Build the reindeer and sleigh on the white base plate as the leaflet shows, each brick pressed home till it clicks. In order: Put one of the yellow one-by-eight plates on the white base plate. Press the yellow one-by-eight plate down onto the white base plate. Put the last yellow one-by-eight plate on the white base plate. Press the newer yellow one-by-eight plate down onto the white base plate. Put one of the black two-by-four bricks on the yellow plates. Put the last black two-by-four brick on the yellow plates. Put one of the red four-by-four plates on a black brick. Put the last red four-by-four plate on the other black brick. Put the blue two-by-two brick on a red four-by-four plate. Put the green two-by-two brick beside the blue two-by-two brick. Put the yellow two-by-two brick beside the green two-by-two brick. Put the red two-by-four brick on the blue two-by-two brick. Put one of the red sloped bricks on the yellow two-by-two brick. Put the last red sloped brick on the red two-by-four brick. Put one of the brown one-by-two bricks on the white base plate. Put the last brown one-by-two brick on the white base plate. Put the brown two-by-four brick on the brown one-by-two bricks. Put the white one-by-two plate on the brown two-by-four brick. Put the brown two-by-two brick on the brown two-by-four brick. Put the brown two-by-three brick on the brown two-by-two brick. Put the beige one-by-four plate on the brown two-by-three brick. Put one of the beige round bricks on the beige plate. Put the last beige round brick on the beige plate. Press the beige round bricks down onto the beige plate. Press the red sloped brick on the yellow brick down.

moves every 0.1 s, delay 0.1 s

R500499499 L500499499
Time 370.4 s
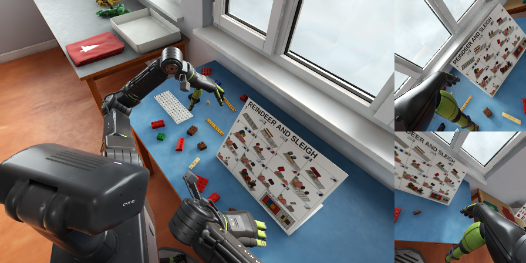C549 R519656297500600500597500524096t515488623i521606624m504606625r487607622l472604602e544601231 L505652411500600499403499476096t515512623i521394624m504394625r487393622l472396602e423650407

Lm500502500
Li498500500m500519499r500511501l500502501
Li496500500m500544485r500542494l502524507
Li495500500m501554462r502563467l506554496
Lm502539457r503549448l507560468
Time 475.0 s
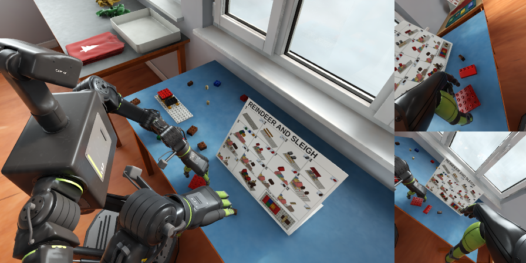C549 R499636302500600500578500563096t515488623i521606624m504606625r487607622l472604602e445623229 L496712367499600500410499544050t515497625i515408625m506456574r490460566l478461559e442699438

L501513501
L500509501t500499499i500504497
L499505501t499496494i500505494
R499499501 L499504501t500494493i500505493
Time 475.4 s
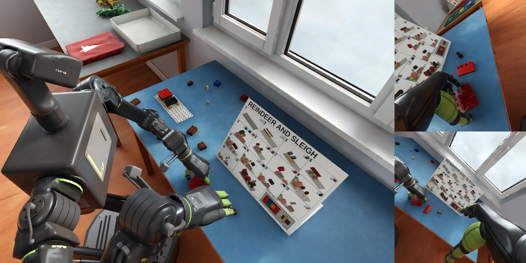C549 R498636302500600500578500563096t515488623i521606624m504606625r487607622l472604602e445623229 L497717367500600500411500545049t515498624i515412624m506456574r490460566l478461559e439699439

L500505501t500493493i500504492
L500504501t500493491i500504492
Lt500494491i500504492
L499501500t500496498i500502501
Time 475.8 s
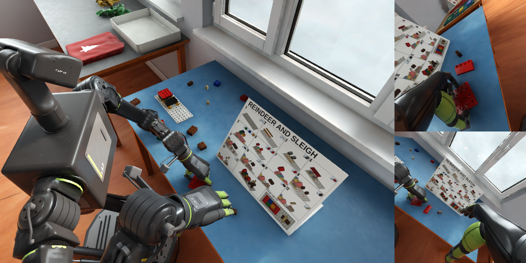C549 R498636302500600500578500563096t515488623i521606624m504606625r487607622l472604602e445623229 L497719367500600500411500545037t515489613i515418613m506456574r490460566l478461559e438700439

Lt500496503i501504503m500500499r500500499l501499499
Lm500500497r500500497l501499498
L499499501t500495499i501506498l500500498
L500498501t501494498m500500497r500500497l500500498
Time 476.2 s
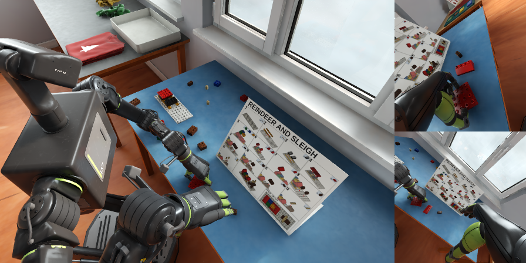C549 R498636302500600500578500563096t515488623i521606624m504606625r487607622l472604602e445623229 L497718367500600500411500545035t515487613i515419615m506456572r490460564l479460558e438700439

L500495501i500507497m500500497r500499498l500500498
L500490501t500492498i501507498r500499498l500499498
L499488501i501508498m500500498r500499498l500499498
L499487500t499490498i501509498m500500498r500499498
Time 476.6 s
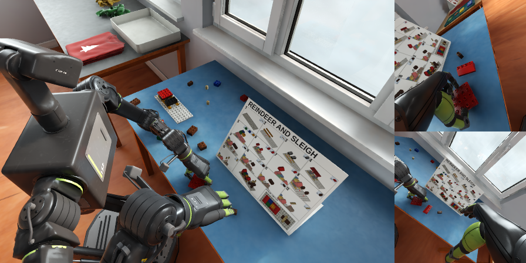C549 R498636302500600500578500563096t515488623i521606624m504606625r487607622l472604602e445623229 L497716367500600500411500545035t516488612i515419613m506456569r490459561l478460555e439699439

L499487500
L499487501t500489498i501511497m500500498r500499498l501500499
L499491501
Lt501487498i502513497m500499498r500499498l500499498
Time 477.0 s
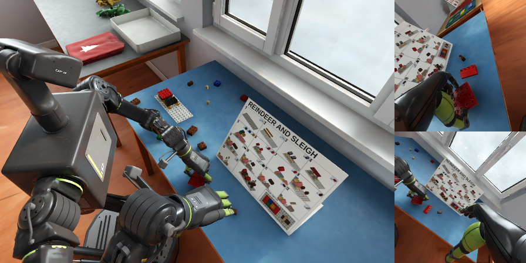C549 R498636302500600500578500563096t515488623i521606624m504606625r487607622l472604602e445623229 L497711367500600500411500545035t515487612i515419613m506456566r490458559l479459554e442698438

hold
Lt500486497i502514496m500499498r500500498
L499499503
L498494508500499500500
L496490514500498500500
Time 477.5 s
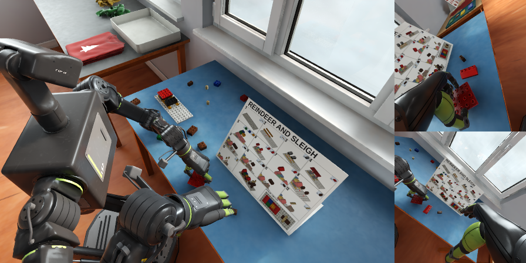C549 R498636302500600500578500563096t515488623i521606624m504606625r487607622l472604602e445623229 L497711367500600500411500545036t515488612i515419613m506455564r490458557l478458552e442698438

L493491524500496500500
L490495534500493500500t501485497i502515496m500500499r499499499l500500499
L488497542500491500500
L487498547500490500500
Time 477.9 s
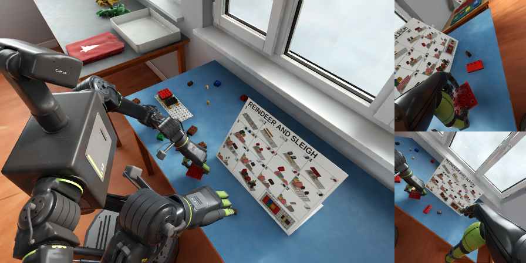C549 R499636302500600500578500563096t515488623i521606624m504606625r487607622l472604602e445623229 L494708377500600500408500539036t515488612i515419613m506455563r490458557l478458552e438697445

L486498549500488501500
L486498550500487501500
L486499550500487500500
L486499550500487500500
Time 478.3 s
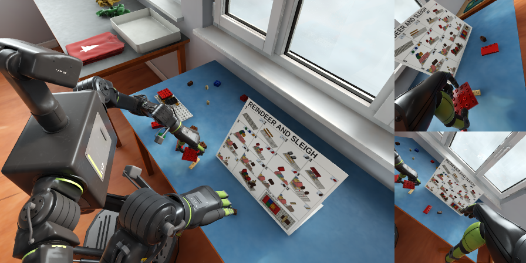C549 R498636302500600500578500563096t515488623i521606624m504606625r487607622l472604602e445623229 L488707398499600499402500522036t515488612i515419613m506455563r489457556l478458551e424693460

L486498550500487500500
L486498550500486500500
L486499550500486500500
L486499549500486500500
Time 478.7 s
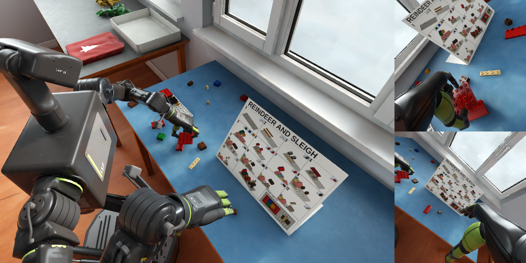C549 R498636302500600500578500563096t515488623i521606624m504606625r487607622l472604602e445623229 L482707420500600498400500502036t515488612i515419613m506455563r489457556l478458551e406681474

L486498549500486500500
L486498549500486500500
L485498549500486500500
L484498550501486500500
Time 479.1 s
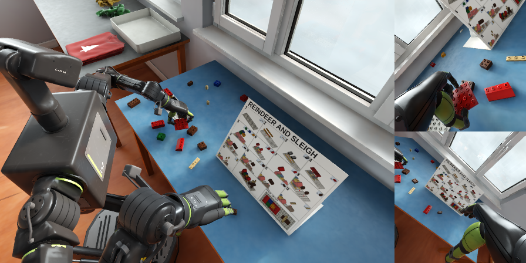C549 R498636302500600500578500563096t515488623i521606624m504606625r487607622l472604602e445623229 L476706442501600498402500481036t515488612i515419613m506455563r489457556l478458551e387668479

L483498550501487501500
L483499549501487501500
L485499547501488500500
L486499542500490500500
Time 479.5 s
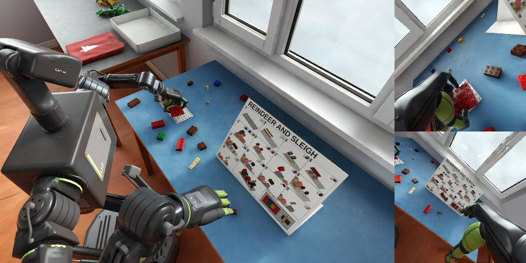C549 R498636302500600500578500563096t515488623i521606624m504606625r487607622l472604602e445623229 L468705463501600498408500461036t515488612i515419613m506455563r489457556l478458551e372671472

L488499537500491500500
L489500532501492501500
L491502526501494501500
L493504520500496500500
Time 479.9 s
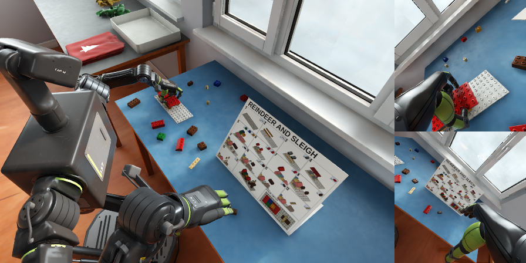C549 R498636302500600500578500563096t515488623i521606624m504606625r487607622l472604602e445623229 L463705480501600498414500449036t515488612i515419613m506455563r489457556l478458551e366672468

L496506513e495499498
L498508506
L500505502
hold
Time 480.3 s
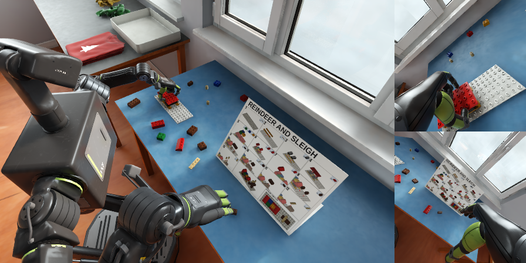C549 R498636302500600500578500563096t515488623i521606624m504606625r487607622l472604602e446624229 L460708486501600498416500446036t515488612i515419613m506455563r489457556l478458551e364672467

hold
hold
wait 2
L502500498
hold
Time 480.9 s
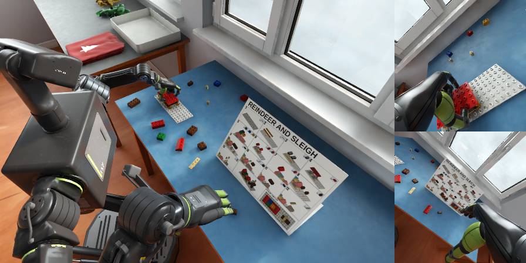C549 R498636302500600500578500563096t515488623i521606624m504606625r487607622l472604602e446624229 L460709486501600498416500446036t515488612i515419613m506455563r489457556l478458551e364672467

hold
hold
L499500503500500501500
L498501506
L499501505500499501500
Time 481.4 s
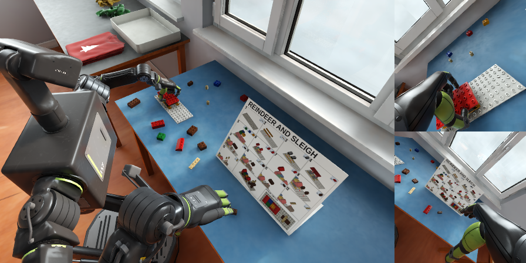C549 R498636302500600500578500563096t515488623i521606624m504606625r487607622l472604602e446624229 L460709486501600498416500446036t515488612i515419613m506455563r489457556l478458551e365672467

L500501501
L501502499
L501503499
L500503500
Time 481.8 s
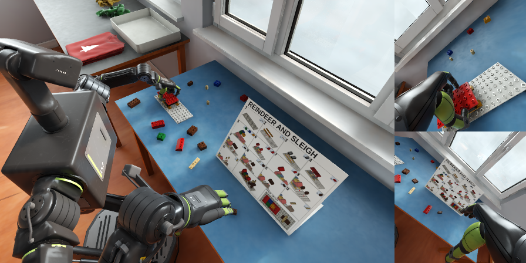C549 R498636302500600500578500563096t515488623i521606624m504606625r487607622l472604602e446624229 L460710488500600498416499445036t515488612i515419613m506455563r489457556l478458551e365672467

L500505500t499485497i502515497
L500507500
L500510500
L500513501
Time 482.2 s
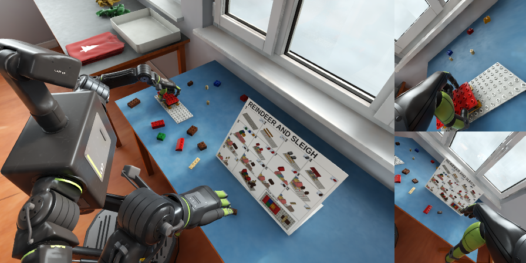C549 R498636302500600500578500563096t515488623i521606624m504606625r487607622l472604602e446624229 L460710488501600499416500445036t515488612i515419613m506455563r489457556l478458551e365672467

L499515501t502484498i502515496
R502500502500500500500 L499518501
L500517500
L499516500
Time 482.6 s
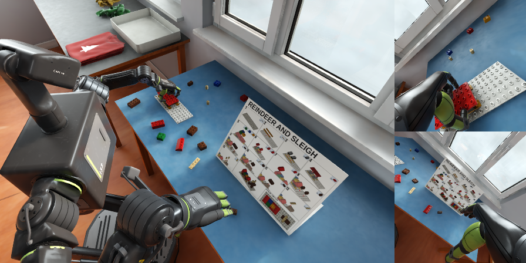C549 R498636302500600500578500563096t515488623i521606624m504606625r487607622l472604602e446624229 L460712488501600499416500445037t514489611i515419612m506455563r489457556l478458551e365673466

hold
hold
L499511500
L499507500
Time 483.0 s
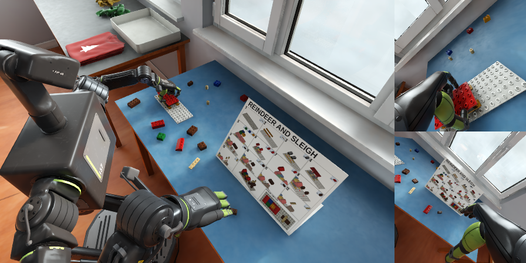C549 R498636301500600500578500563096t515488623i521606624m504606625r487607622l472604602e446624229 L460712488501600499416500445037t514489610i515419611m506455563r489457556l478458551e365673466

L499503500
L499500500t501488500i501511499
L499500500t500496500i500504500
L500500499t500502501i500499501
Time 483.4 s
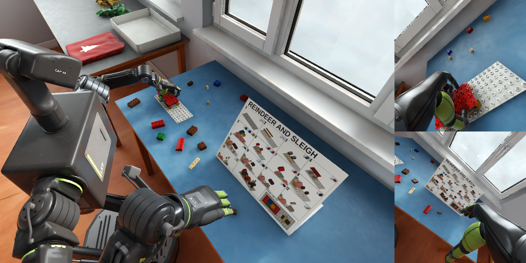C549 R498636302500600500578500563096t515488623i521606624m504606625r487607622l472604602e445624229 L460711488500600498416499445036t514489612i515419612m506455563r489457556l478458551e365673467

Lt499503503i500496505
Lt499506508i500497507
Lt501505509i501497509m500501505r500502503l501502502
L500500500t501502506i501496507m500502507r500502506l501502503
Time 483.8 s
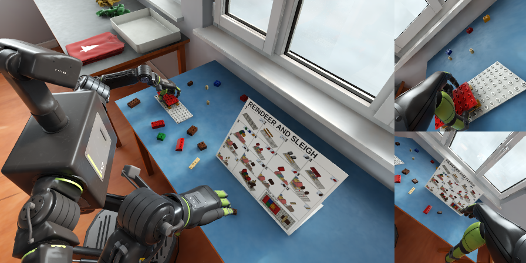C549 R498636302500600500578500563096t515488623i521606624m504606625r487607622l472604602e445624229 L460712488500600498416499445043t514493618i515415619m506455563r489457556l478459551e365673466

Lt501500502m500502508r501502506l501501505
L500498500t500499500i499498500m500500506r500500502l500501504
L500494500t500501500i499500499m500499504r500500502
L501489500t500501500r500500502l500500502
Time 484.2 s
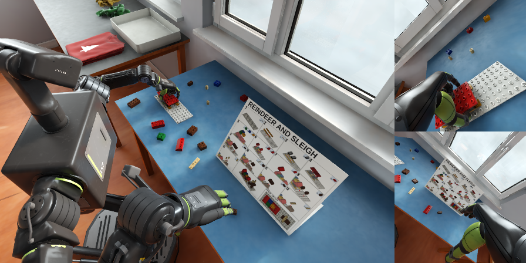C549 R498636302500600500578500563096t515488623i521606624m504606625r487607622l472604602e445624229 L460711488500600498416499445045t515494621i515411623m506457572r490459562l478461557e365673466

L501483500m500500501l501500502
L501479500t500501502i500499501r500500502
L500479499m500500501r500500502l501500502
L500483499l500500501
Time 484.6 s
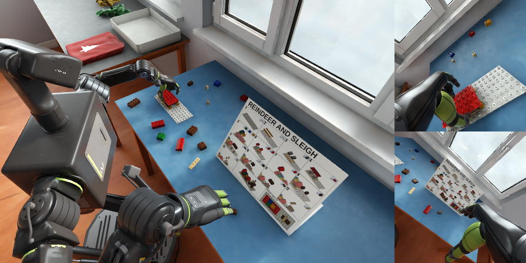C549 R498636302500600500578500563096t515488623i521606624m504606625r487607622l472604602e445624229 L460704488500600498416499445047t515496623i515410624m506456574r490460564l479461559e365671468

L501495499e500495503
L501505500
L500506500
L500502500
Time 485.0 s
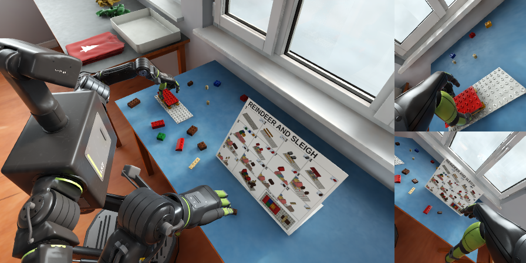C549 R498636302500600500578500563096t515488623i521606624m504606625r487607622l472604602e445624229 L460703488500600498416499445047t515496624i515410624m506456574r490459566l478461560e366670469

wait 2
Lt500501500
Lt501504500i502495501m499499511
Lt501510501i505491502m498486535
Lt500514500i508487500m499464546
